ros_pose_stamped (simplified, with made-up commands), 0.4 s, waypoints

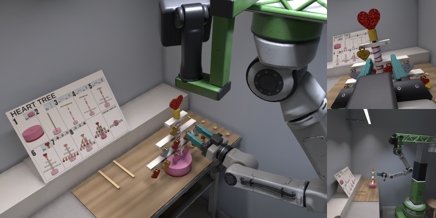R 612 -111 229, 98 -13 14, -13 -99 -1, 49. Base. Camera 169 640 962, 50 -64 -58, -81 -59 -4
pose: {position: {x: 0.6122, y: -0.1114, z: 0.2292}, orientation: {x: 0.653, y: -0.045, z: 0.754, w: 0.045}}
gripper: {position: 0.0487}
base: {forward: 0.0000, left: 0.0000, turn_left: 0.000}

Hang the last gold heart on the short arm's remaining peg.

pose: {position: {x: 0.5997, y: -0.1925, z: 0.2078}, orientation: {x: 0.806, y: -0.056, z: 0.588, w: 0.022}}
